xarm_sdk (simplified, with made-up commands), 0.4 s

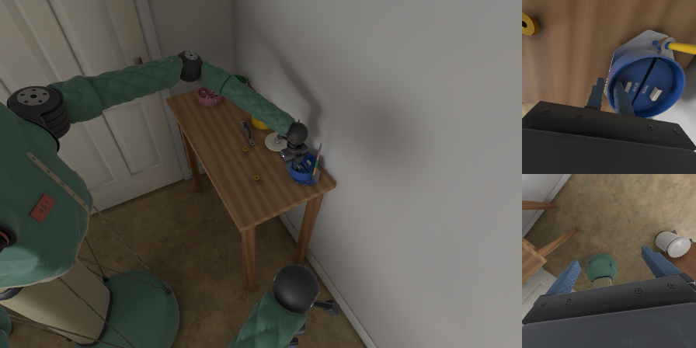R 761 -308 325, 0 0 -100, 0 -100 0, 110. L 886 382 61, 0 0 -100, 90 44 0, 20. Base. Camera 672 -508 1129, 5 63 -78, 100 -6 2
right.set_servo_cartesian([760.6, -308.4, 325.2, 180.0, 0.1, 0.0])
right.set_gripper_position(850)
left.set_servo_cartesian([886.0, 382.4, 61.4, 179.8, -0.1, 115.9])
left.set_gripper_position(156)
base.move(0.0, 0.0, 0.0)

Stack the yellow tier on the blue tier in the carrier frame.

right.set_servo_cartesian([760.5, -308.8, 325.4, 180.0, 0.1, 0.0])
left.set_servo_cartesian([838.8, 419.5, 79.3, 180.3, -0.1, 115.9])
base.move(0.0, 0.1, 0.0)
